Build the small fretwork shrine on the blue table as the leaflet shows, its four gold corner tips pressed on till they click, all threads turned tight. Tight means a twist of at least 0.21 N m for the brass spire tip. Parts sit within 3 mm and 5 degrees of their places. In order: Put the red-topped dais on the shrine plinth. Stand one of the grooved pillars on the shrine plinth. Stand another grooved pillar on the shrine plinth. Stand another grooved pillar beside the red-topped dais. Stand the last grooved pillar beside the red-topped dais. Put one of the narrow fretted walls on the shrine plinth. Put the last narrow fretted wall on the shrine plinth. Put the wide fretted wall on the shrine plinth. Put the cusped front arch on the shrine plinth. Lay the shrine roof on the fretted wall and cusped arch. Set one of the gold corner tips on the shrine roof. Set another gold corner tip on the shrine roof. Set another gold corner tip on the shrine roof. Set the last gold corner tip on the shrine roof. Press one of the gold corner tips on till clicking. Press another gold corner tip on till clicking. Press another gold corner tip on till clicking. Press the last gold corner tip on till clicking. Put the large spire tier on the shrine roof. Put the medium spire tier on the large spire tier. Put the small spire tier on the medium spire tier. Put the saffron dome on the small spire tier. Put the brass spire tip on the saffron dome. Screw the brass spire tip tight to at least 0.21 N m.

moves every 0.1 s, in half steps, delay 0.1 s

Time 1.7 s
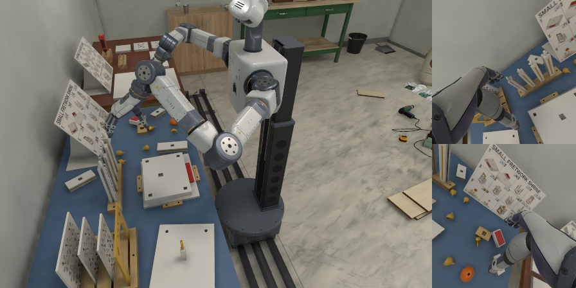C539 R418659562500600500403500476096t515488623i521606624m504606625r487607622l472604602e458623649 L423637440500600500597500524096t515512623i521394624m504394625r487393622l472396602e502638408

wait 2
Ri501500500r500489501l500498501
Ri502500500m501500500r500458494l502476507
Rm502500500r502436467l506446496
Rm502500500r503447447l507438468
Ri501500500r502475452l504461454
Rl501487464
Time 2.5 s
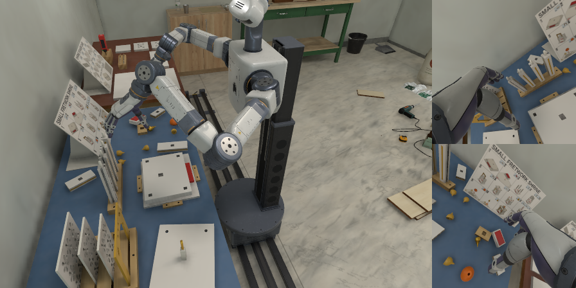C539 R418659562500600500403500476096t515488623i523606624m506606625r489543593l477552599e458623649 L423637440500600500597500524096t515512623i521394624m504394625r487393622l472396602e502638408

Rl501500483
Rr500500498l501500495
R500494500l501500496 L500494500
R500482500l500500498e500482500 L500482500e500482500
R500464500e500464500 L500464500e500464500
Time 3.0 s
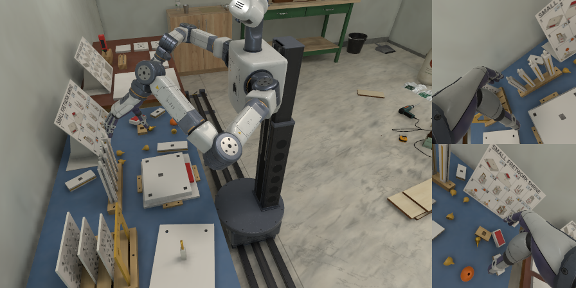C539 R418659562500600500403500476096t515488623i524605624m506606625r490540567l479539561e458623649 L423637440500600500597500524096t515512623i521394624m504394625r487393622l472396602e502638408

R500450500e500452500 L500450500e500452500
R502446501e500452500 L502446501e497450501
R500450500e500454500 L500450500e497452501
R498456499e500456500 L500456500e500456500
R498460499e500458500 L500458500e500458500
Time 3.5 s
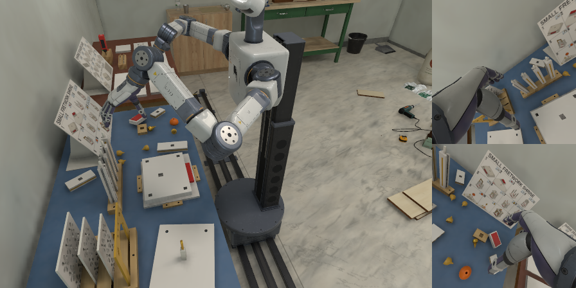C539 R419647562500600500403500476096t515488623i524605624m506606625r490540566l478539560e457612649 L423625440500600500597500524096t515512623i521394624m504394625r487393622l472396602e502627408

R500462500e500460500 L500462500e500460500
R502472501e499464502 L500472500e504466499
hold
hold
hold
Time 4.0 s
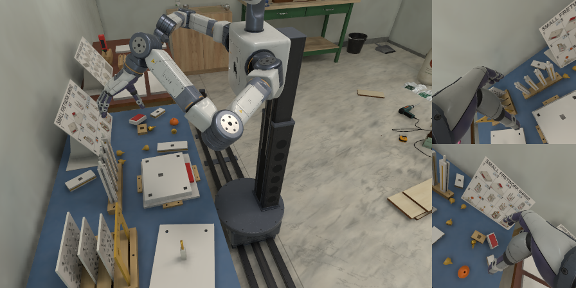C539 R419639562500600500403500476096t515488623i524605624m506606625r490540566l478539560e458603649 L423617440500600500597500524096t515512623i521394624m504394625r487393622l472396602e502618408

hold
hold
hold
B500507500
B500520500
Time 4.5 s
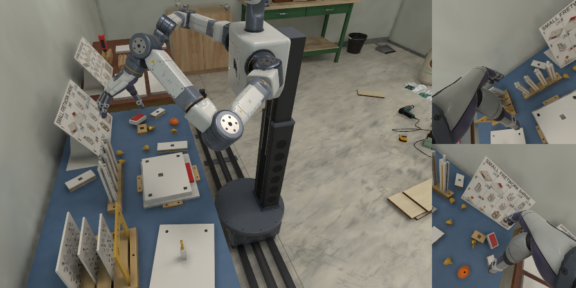C539 R419639562500600500403500476096t515488623i524605624m506606625r490540566l478539560e458603650 L423618440500600500597500524096t515512623i521394624m504394625r487393622l472396602e502618408

B500536500
B500548500
B499555500
B499554500
B500547499
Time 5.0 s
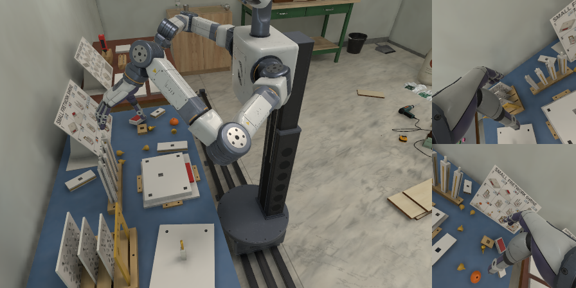C539 R423639543500600500403500476096t515488623i524605624m506606625r490540566l478539560e463603631 L428618421500600500597500524096t515512623i521394624m504394625r487393622l472396602e507618389

R497502508 B500535499
B500520500
hold
hold
hold
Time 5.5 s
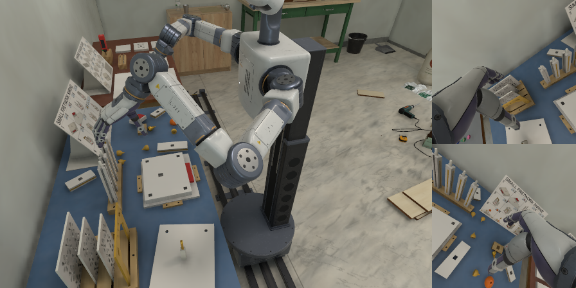C539 R428639526500600501403500476096t515488623i524605624m506606625r490540566l478539560e466603615 L432618404500600501597500524096t515512623i521394624m504394625r487393622l472396602e511618373

hold
hold
hold
hold
hold
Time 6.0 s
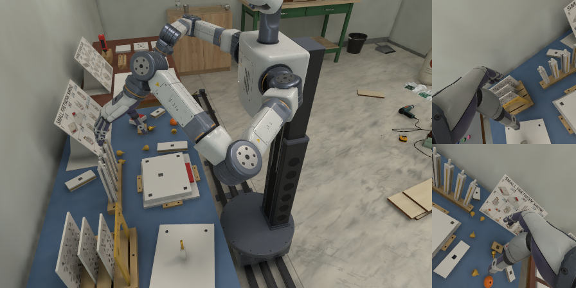C539 R427639527500600500403500476096t515488623i524605624m506606625r490540566l478539560e466603615 L432618406500600500597500524096t515512623i521394624m504394625r487393622l472396602e511618374

hold
hold
hold
R501500498
R502502494496500499500
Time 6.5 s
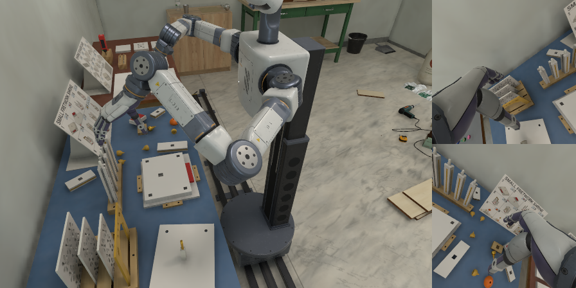C539 R427639527500600500403500476096t515488623i524605624m506606625r490540566l478539560e466603615 L432618406500600500597500524096t515512623i521394624m504394625r487393622l472396602e511618374

R505506487489502494500
R511508476481504487500
R515510465474506482500
R519510454466508477500
R522508444459510473500
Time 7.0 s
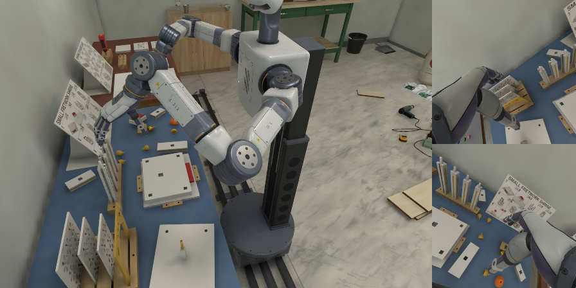C539 R430641523507599489403505478096t515488623i524605624m506606625r490540566l478539560e466605615 L432618406500600500597500524096t515512623i521394624m504394625r487393622l472396602e511618374

R526504437453514466500e500512500
R530498432444518459500
R530486426439522451500
R526476426433526443500
R519462428430532433500
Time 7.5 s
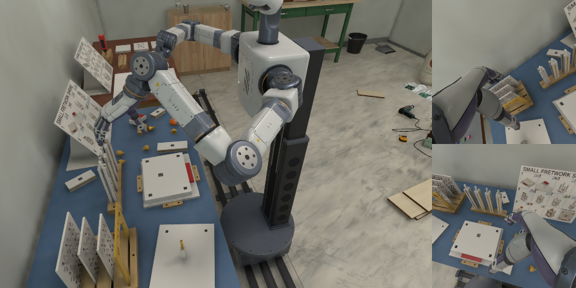C539 R437640505532578447405528484096t515488623i524605624m506606625r490540566l478539560e466609615 L432618406500600500597500524096t515512623i521394624m504394625r487393622l472396602e511618374

R509450433427536425500e503528499
R493438442424540416500e504528501
R475430457422544409500e507530505
R454428475420546402500
R430430494418548397500
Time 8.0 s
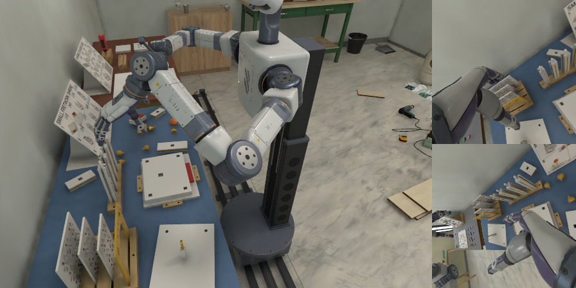C539 R438624487535503407436573478096t515488623i524605624m506606625r490540566l478539560e466617615 L432618406500600500597500524096t515512623i521394624m504394625r487393622l472396602e511619374

R407440516415548392500
R391458540414548389500
R374482564411550386500
R368510587411552386500
R367540606410554390500e518536504
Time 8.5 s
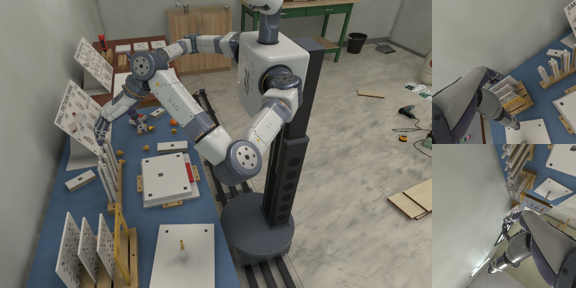C539 R412608493463437432495574433096t515488623i524605624m506606625r490540566l478539560e469627615 L432618406500600500597500524096t515512623i521394624m504394625r487393622l472396602e511618374

R375568621406556395500e518532504
R387594634402560400500
R405616644402564404500
R424630649402568412500e519536500
R444640654400574418500e516534497
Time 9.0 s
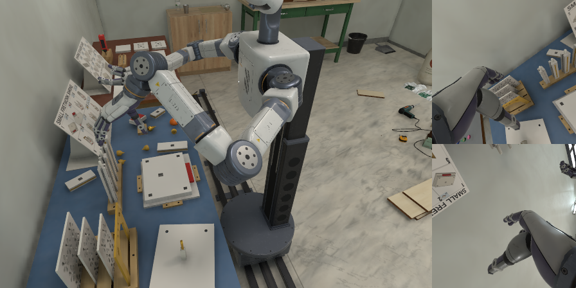C539 R379628527402480509490502401096t515488623i524605624m506606625r490540566l478539560e473636616 L432618406500600500597500524096t515512623i521394624m504394625r487393622l472396602e511618374

R466642645399578426500e515536495
R484638634401580433500
R502626615408580442500
R515610596416576449500
R523596574426572457500
